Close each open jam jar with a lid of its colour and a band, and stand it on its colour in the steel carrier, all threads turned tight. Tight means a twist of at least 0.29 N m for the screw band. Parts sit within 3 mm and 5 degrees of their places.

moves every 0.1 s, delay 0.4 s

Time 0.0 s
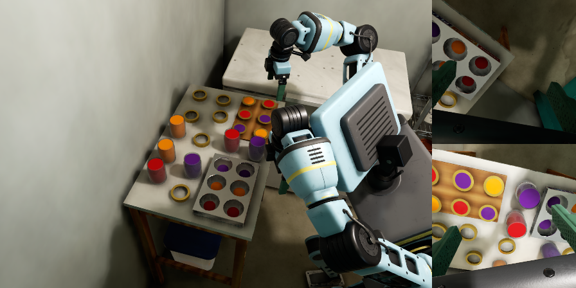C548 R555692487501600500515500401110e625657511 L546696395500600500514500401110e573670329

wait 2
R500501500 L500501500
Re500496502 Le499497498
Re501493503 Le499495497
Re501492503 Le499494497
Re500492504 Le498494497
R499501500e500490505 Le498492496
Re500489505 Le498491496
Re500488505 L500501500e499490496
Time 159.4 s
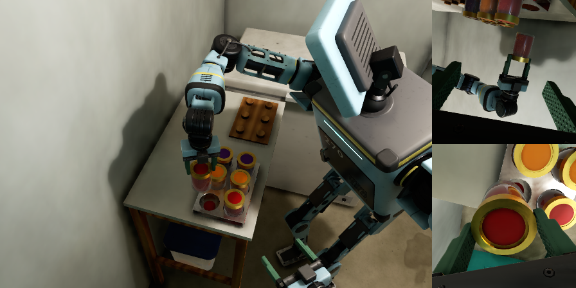C548 R492715414500600500595500531069e509657489 L545717351455520587411500454100e642682286

R526488484500443500500e500500485 L471500551500498500500
R525489484501444500500e500501484 L471500550500498500500
R525489483501443500500e501499483 L473500549
R525489484500445500500e501500483 L477499542
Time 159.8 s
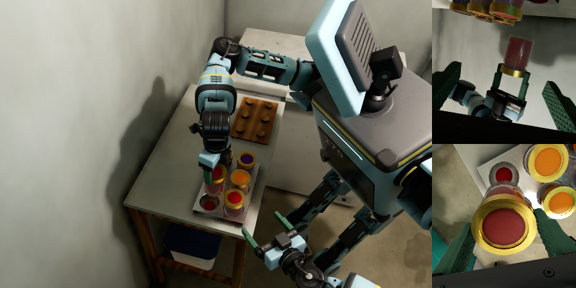C548 R503710407500600500539500592069e509656484 L532718372453520586412500452100e625683288

R523491486500452499500e501501485 L482499532
R513494492500471500500e501500491 L490500517
R504496497500489500500e501498497 L497500506
hold
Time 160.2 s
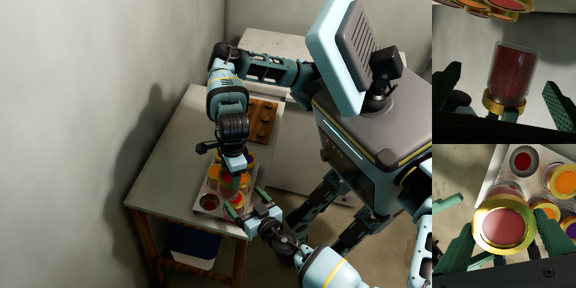C548 R514706400500600500456500590069e509656477 L520718394452520585413500451100e604686296

R500499500
L500500499500500500464
R500499500500501500500
L500500500
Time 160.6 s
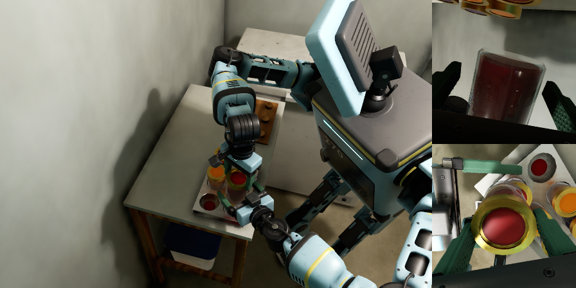C548 R519704397500600500427500569069e509656473 L516717400452520585413500451100e596687301

R500498500500501500500
hold
hold
R500499500500504500500 L501500500500500500496
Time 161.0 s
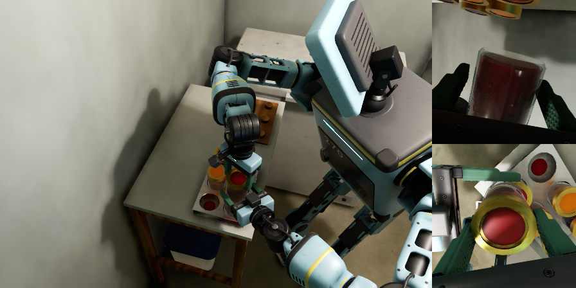C548 R519704397500600500428500569069e509656473 L516717400452520585413500451074e596687301

R500499500500521500500
R500499500500540501500e502493501
R500499501500550501500
R500499501500553501500e503490502
R499499501500552500500e504488500
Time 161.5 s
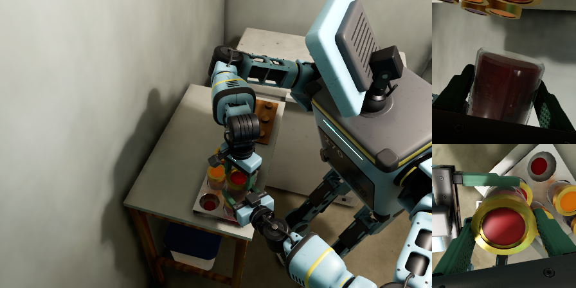C548 R519704397501600500430500571069e510656473 L516717400452520585413500451067e596687301

R499498500500553500500
R500498500500553500500e504489500
R500499500500553500500
R500499501500553500500e505487501 L500500500
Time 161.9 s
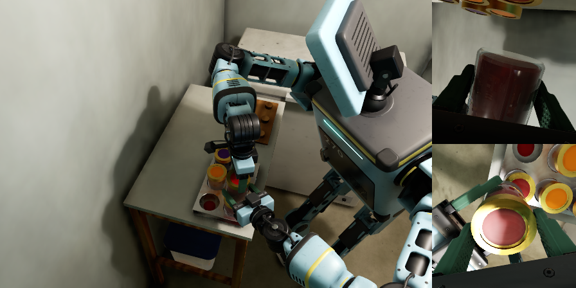C548 R519704397500600500490500600069e510653473 L517718400452520585413500451067e596688301

R500499501500553500500
R500499500500552500500e505489498
R500499500500553500500e506487498
R500498500500552500500
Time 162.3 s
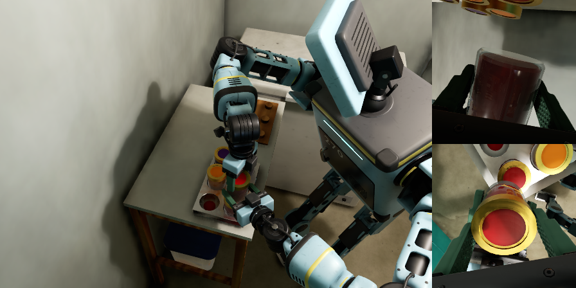C548 R519704397500600500564500577069e512649474 L516717400452520585413500451067e596687301

R501498501500552500500e506488499
R500499501500552500500e507487498
R500499500499551499500e508486498
R500499500499547500500
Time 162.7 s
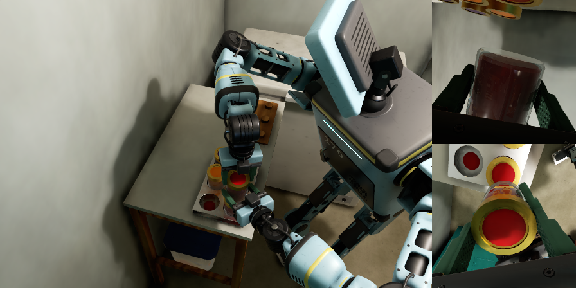C548 R519705397500600500600500508069e514644473 L516718400452520585413500451067e596687301

R499498500500540501500 L499499500500497500505
R499498500500525501500
hold
hold
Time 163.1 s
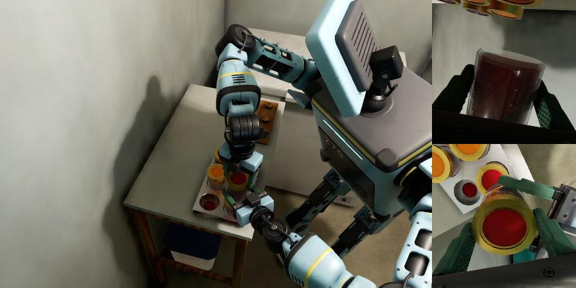C548 R519705397501600500578500438069e517638473 L517718400454520586412500453068e596687301

L500500499
hold
hold
R499499501500503500500 L500500499500497500532
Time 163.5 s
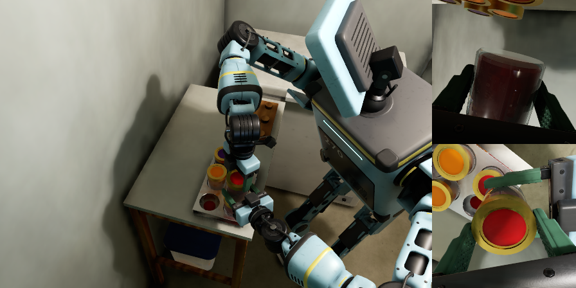C548 R519704397500600500552500414069e518636473 L516717400454520586412500453068e596687301

hold
hold
R499499501 L501500498
R490504507e498502505 L508500486
R478510515e495506512 L516500472
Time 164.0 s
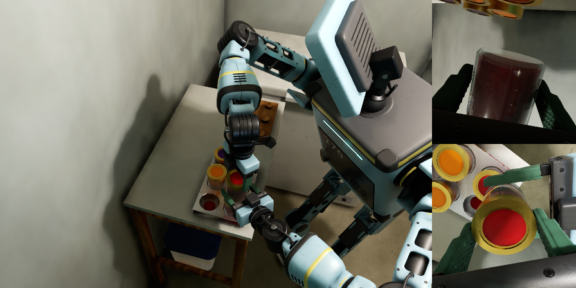C548 R519705397500600500549499413069e518636473 L516717400453520586412500452080e596687301

R466516522500501500500e492511519 L522500460
R459523527500502500500 L527500453500501500500
R464531524500502500500 L529500451500502500500
R473538518 L530500450500502500500
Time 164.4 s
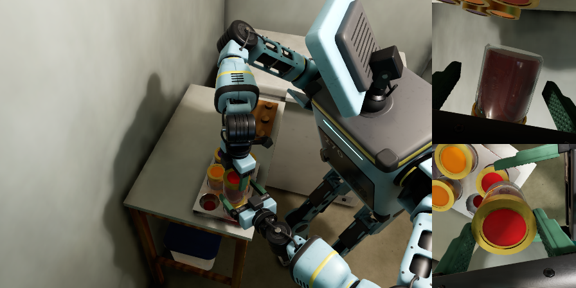C548 R516706399500600500549500413069e518637474 L519717396451520585413500450100e599687299

R486538510501501501500e492519502 L531500449500502500500
R496532503e495513497 L530499449500502500500
R501518499500500500500e498505495 L530499450500502500500
L529500452500502500500
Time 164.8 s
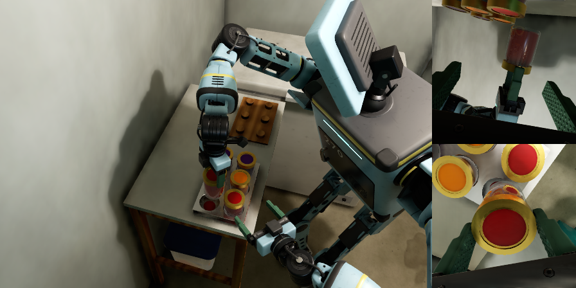C548 R500718410501600500547499412069e513644482 L531718376452520586413500451100e617685290

L525500459500502500500
L518501469500502500500
L509500483
L503500494
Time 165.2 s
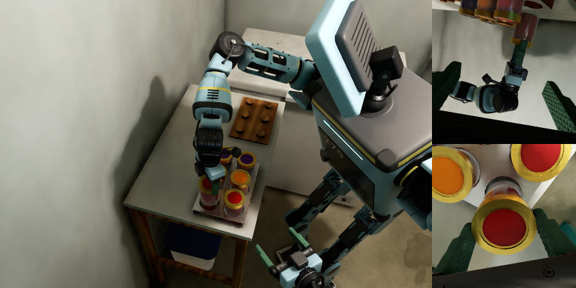C548 R498730411500600500546500411069e511650482 L544717354454520587412500453100e637682286

hold
hold
hold
hold
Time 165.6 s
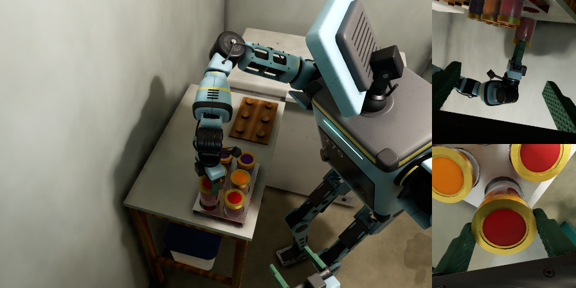C548 R498730411500600500546500411069e511650482 L551717343456520588411500455100e647682286

L500500501
hold
L500500501
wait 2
R500508501
R500518502
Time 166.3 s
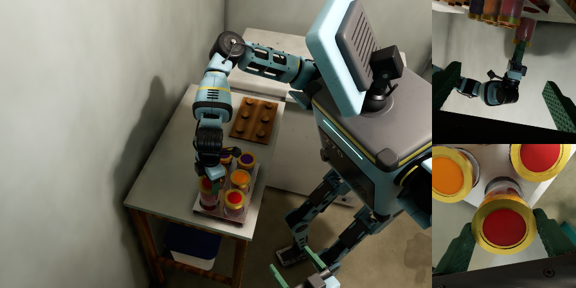C548 R498730411500600500546500411069e511650482 L551717343456520588411500455100e647682286

R500525502
R500525501
R500520501
R500512500
R500505499
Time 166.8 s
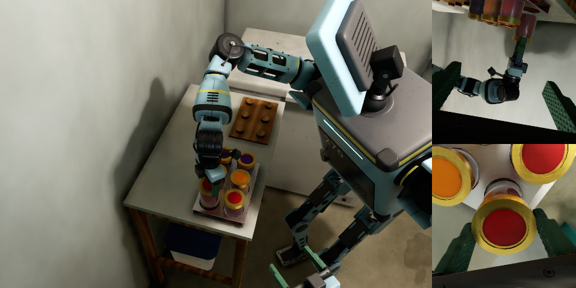C548 R498734411500600500546500411069e510652482 L551717343456520588411500455100e647682286

hold
L500500500
hold
R501502500500500500511
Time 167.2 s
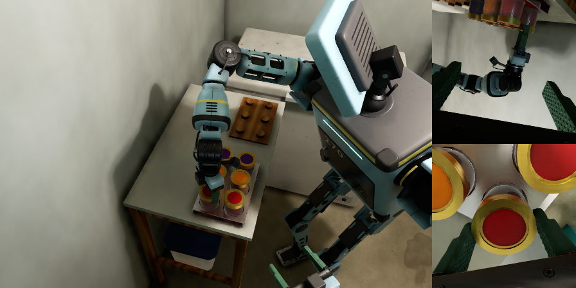C548 R498743412500600500546500411069e509657480 L550717343456520588411500455100e647682286

hold
R500501500500501500500
hold
R500497500
R500484501e503490503
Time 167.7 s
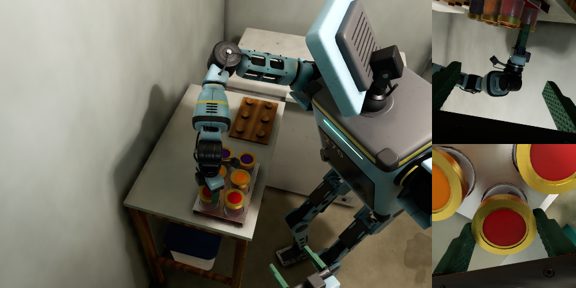C548 R498743411500600500546500411073e509657480 L551717343456520588411500455100e647682286

R503470503500499500500e506480507
R516461512
R530459523
R538462531
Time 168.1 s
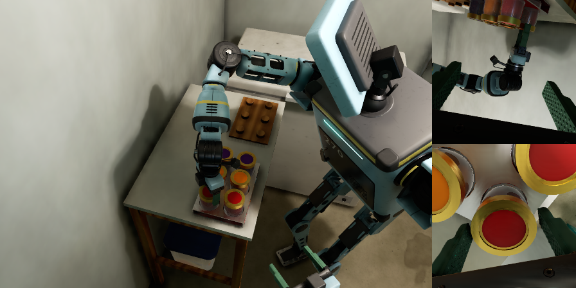C548 R498743411500600500545500411080e509657480 L551717343456520588411500455100e647682286

R541468533
R535475528e509494533
R526483520
R514492511
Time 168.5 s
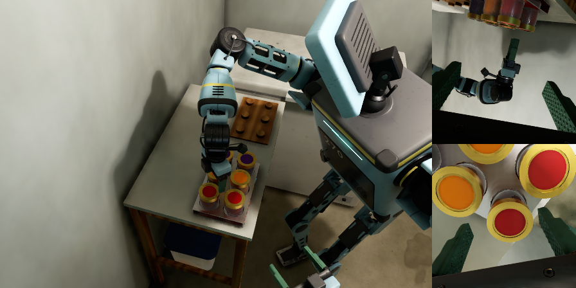C548 R505728417500600500546500411080e512647488 L551717343456520588411500455100e647682286

hold
hold
hold
R500500500
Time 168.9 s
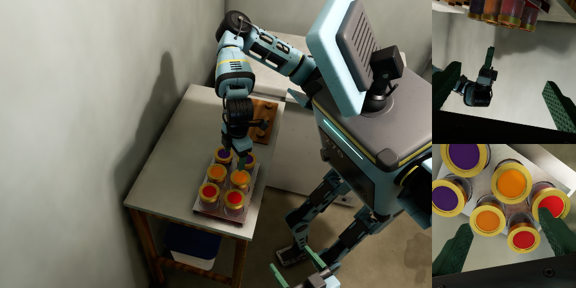C548 R520717429499600500546500411080e516643503 L551717343456520588411500455100e647682286

hold
hold
hold
hold
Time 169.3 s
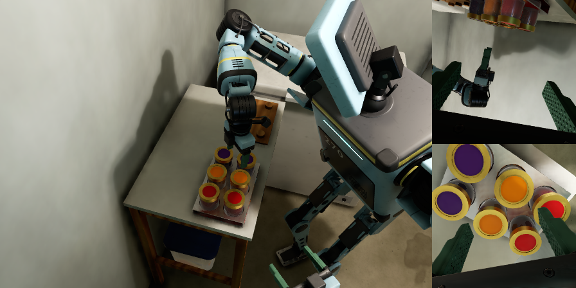C548 R521716429500600500546500411080e517643503 L551717343456520588411500455100e647682286

hold
hold
hold
hold
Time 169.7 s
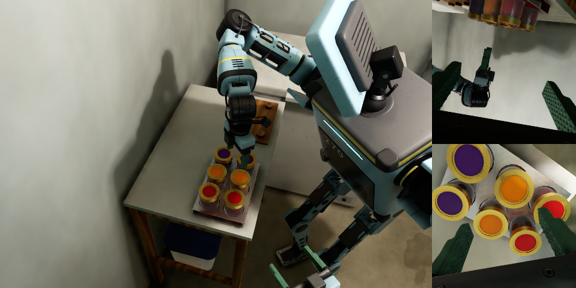C548 R521716429500600500546500411080e517643503 L551717343456520588411500455100e647682286

hold
hold
hold
hold
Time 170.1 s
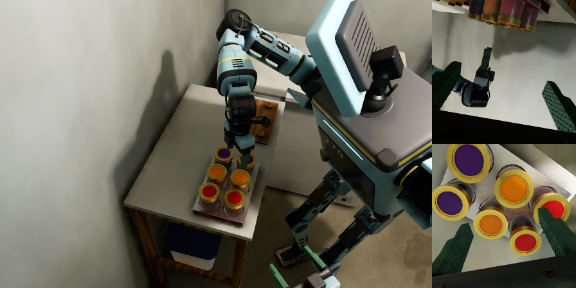C548 R521716429500600500546500411080e517643503 L551717343456520588411500455100e647682286

done
